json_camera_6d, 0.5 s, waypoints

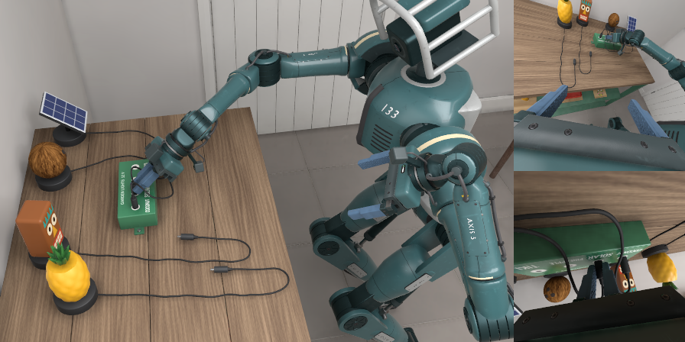R -292 37 1342, -70 69 15, 44 60 -67, 13. L 202 34 1067, -72 22 66, 26 -80 55, 110. Base. Camera 1847, -1 -73 -68
{"right": {"position": [-0.292, 0.037, 1.342], "rotation": [0.559, 0.407, 0.723, 0.437, 0.596, -0.674], "gripper": 0.013}, "left": {"position": [0.202, 0.034, 1.067], "rotation": [-0.649, -0.563, -0.512, 0.260, -0.797, 0.546], "gripper": 0.110}, "base": [0.000, 0.000, 0.000]}

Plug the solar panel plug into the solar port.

{"right": {"position": [-0.291, 0.035, 1.340], "rotation": [0.559, 0.407, 0.723, 0.437, 0.596, -0.674], "gripper": 0.030}, "left": {"position": [0.202, 0.033, 1.068], "rotation": [-0.648, -0.563, -0.512, 0.260, -0.796, 0.547], "gripper": 0.110}, "base": [0.000, 0.000, 0.000]}
